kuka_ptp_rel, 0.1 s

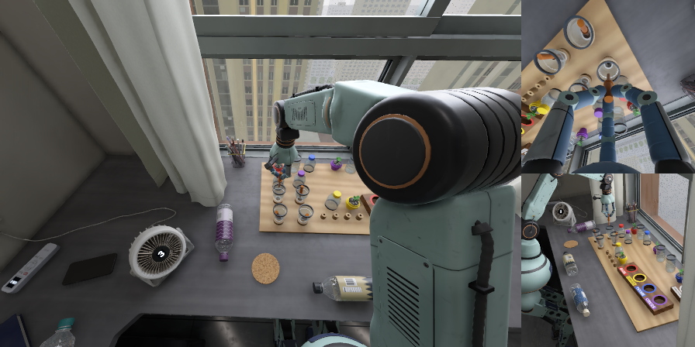R joints -16 23 86 -4 61 -7, 499 142 195, 0 0 -100, 91 41 0, 9, tips 0 -12 147, 12 7 146, -10 6 147. Torso joints 204. Base. Camera 55 212 691, 67 1 -74, 2 -100 0

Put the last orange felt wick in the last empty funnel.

PTP_REL {A1 0.05, A2 0.76, A3 0.77, A4 -0.05, A5 -1.54, A6 0.06}
GRIP(0.0)
